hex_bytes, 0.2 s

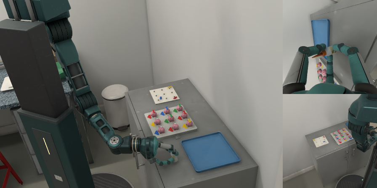R 36 889 904, 81 58 10, -58 74 35, 25, tips 0 -21 152, 15 9 152, -21 12 153. Base. Camera 943, -6 53 84, 99 11 0

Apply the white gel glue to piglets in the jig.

8258378197A881C811EEA800800800800800800800800800800800800
